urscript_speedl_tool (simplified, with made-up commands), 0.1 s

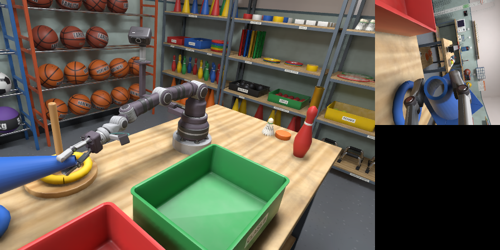R -258 349 490, -43 19 -88, -4 -98 -19, 32. Camera 532, 4 42 91, 100 -9 0

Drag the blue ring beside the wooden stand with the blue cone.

speedl(in_tool([-0.014, -0.014, 0.002, -0.01, -0.10, 0.00]), a=5)
rq_move(254)
